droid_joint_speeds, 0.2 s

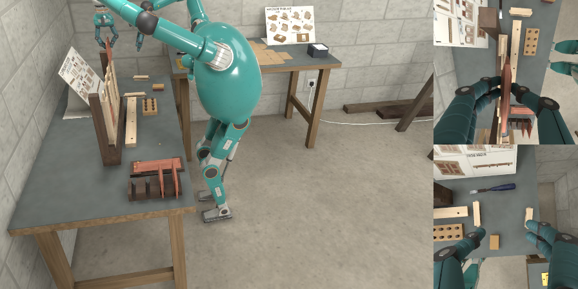R joints 45 119 -28 124 -75 63 -55, 404 -406 1023, 30 0 -95, -3 -100 -1, 68, tips 0 -43 145, 12 42 146, -12 42 146. L joints 131 31 -80 53 114 -105 52, 535 10 1177, 0 0 -100, -100 1 0, 10, tips 0 14 145, 12 -13 146, -12 -13 146. Torso joints 453. Base. Camera 352 1660 1703, -17 -80 -57, -98 20 1

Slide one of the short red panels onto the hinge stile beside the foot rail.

[0.00, 0.00, 0.01, 0.01, 0.00, 0.01, 0.01, 0.46, 0.000, 0.000, 0.000, 0.000, 0.000, 0.000, 0.000, 0.000, 0.000, -0.03, -0.13, -0.03, -0.24, -0.11, 0.02, -0.15, 1.00, 0.000, 0.000, 0.000, 0.000, 0.000, 0.000, 0.000, 0.005, -0.005, 0.000, 0.000, 0.000, 0.00]
